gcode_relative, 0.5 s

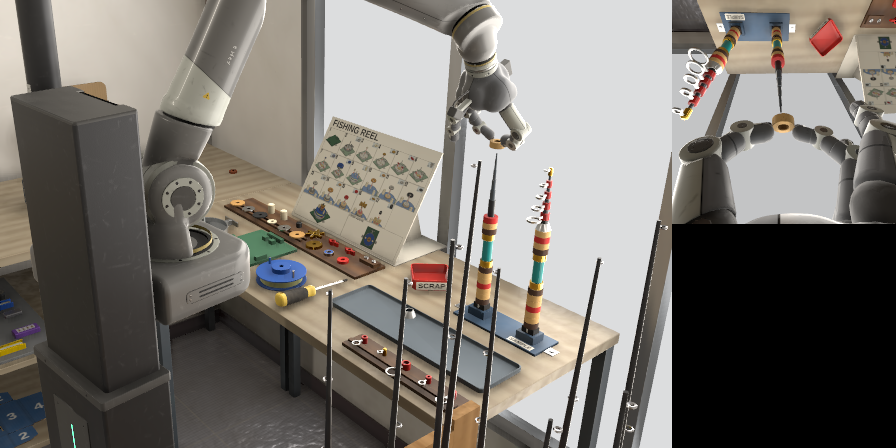R 683 -218 400, 47 2 -88, 12 99 9, 22, tips 0 -25 158, 30 95 176, 0 21 161, -30 94 176. Base. Camera -612 -1038 856, 66 64 -39, 70 -71 1

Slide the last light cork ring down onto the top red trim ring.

G91 G1 X-1.0 Y-1.8 Z-58.3 A0.0 B0.0 C0.0 S7.3
